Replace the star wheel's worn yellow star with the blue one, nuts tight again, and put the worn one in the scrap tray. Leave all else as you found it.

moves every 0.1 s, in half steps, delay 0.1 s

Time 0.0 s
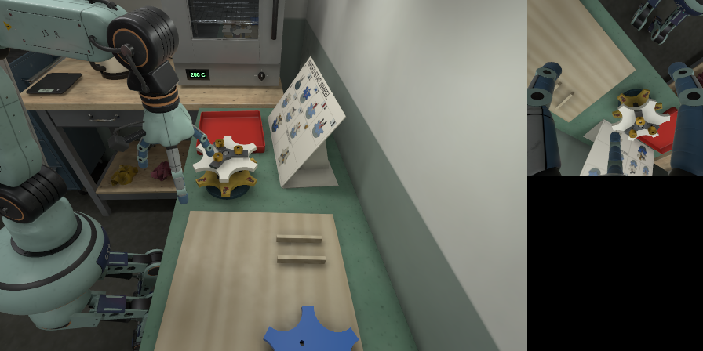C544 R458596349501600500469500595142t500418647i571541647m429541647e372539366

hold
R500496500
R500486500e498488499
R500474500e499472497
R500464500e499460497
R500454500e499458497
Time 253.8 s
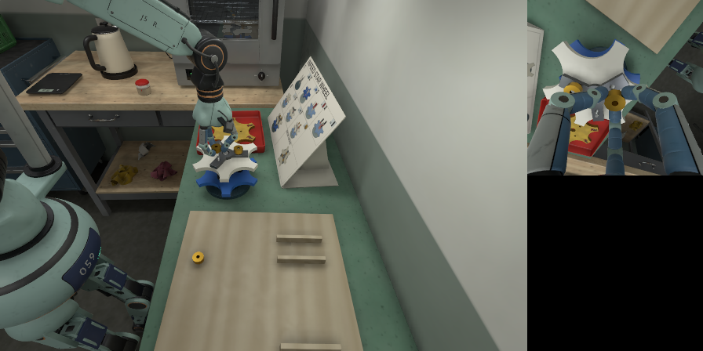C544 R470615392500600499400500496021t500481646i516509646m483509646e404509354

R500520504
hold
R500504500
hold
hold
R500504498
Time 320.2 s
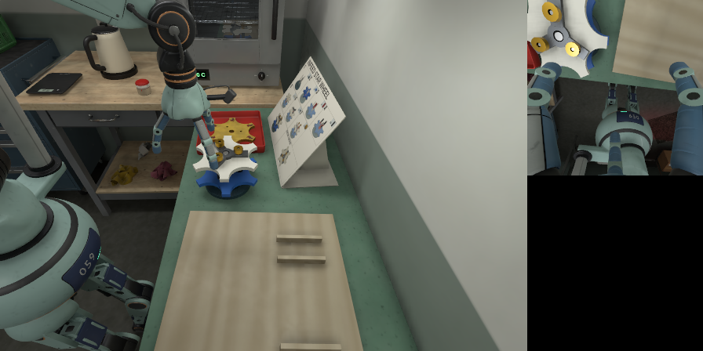C544 R462596369500600500467500406142t500418646i571541647m430541646e386500340

hold
hold
hold
hold
hold
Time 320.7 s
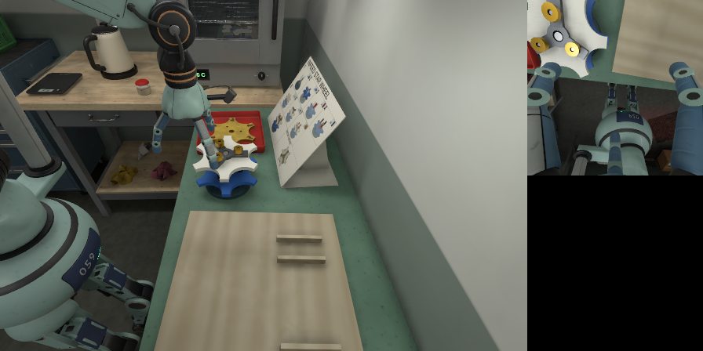C544 R462596369500600500466500406142t500418646i571541647m430541646e386500340

hold
hold
hold
hold
hold
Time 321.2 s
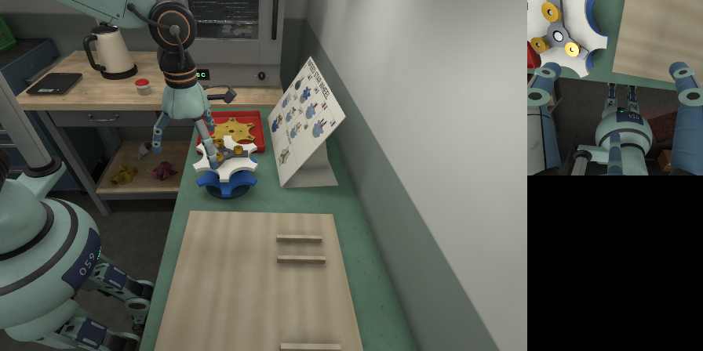C544 R462596369500600500466500406142t500418646i571541647m430541646e386500340

done
